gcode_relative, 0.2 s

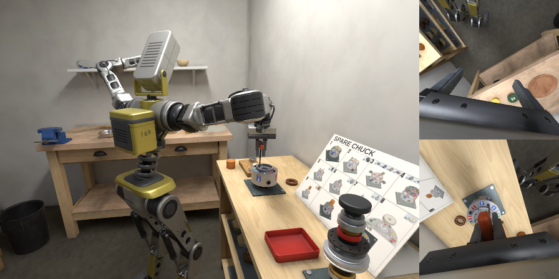R 265 -415 182, 3 2 -100, -54 84 1, 15. L 331 316 411, 0 0 -100, 0 100 0, 110. Base. Camera -552 -799 509, 74 60 -28, 62 -78 -3

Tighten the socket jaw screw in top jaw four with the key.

T1 G91 G1 X0.5 Y1.0 Z2.1 A0.0 B-0.1 C24.6 S0.0
